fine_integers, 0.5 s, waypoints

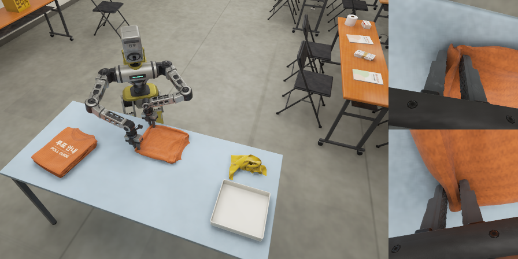R 532 -85 20, 7 10 -99, 54 83 13, 18. L 339 46 19, 7 10 -99, 55 83 12, 18. Base. Camera 1760 4 1430, -67 17 -72, 24 97 1
53220,-8490,2036,8780,29685,1843,1755,33892,4585,1902,8898,29642,1788,1768,0,0,0

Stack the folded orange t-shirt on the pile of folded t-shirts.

53268,-8296,1636,8719,29703,1830,1087,33940,4779,1702,8851,29664,1751,1088,68,-1,0
